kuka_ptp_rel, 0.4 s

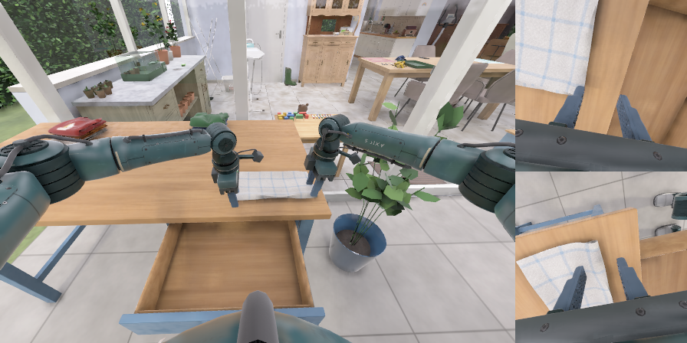R joints 85 31 -92 71 -88 81 -53, 562 -177 875, -2 10 -100, -100 -3 1, 44. L joints 86 24 -94 83 87 -78 -28, 520 70 876, 5 -9 -99, -100 -4 -5, 47. Torso joints 365. Base. Head 0 39. Camera 115 0 1304, 78 0 -63, 0 -100 0

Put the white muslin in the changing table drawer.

R: PTP_REL {A1 -0.85, A2 0.40, A3 -0.48, A4 -0.53, A5 -2.92, A6 -3.80, A7 -0.82}
L: PTP_REL {A1 -1.71, A2 -5.34, A3 0.96, A4 -13.73, A5 0.58, A6 0.41, A7 -8.50}
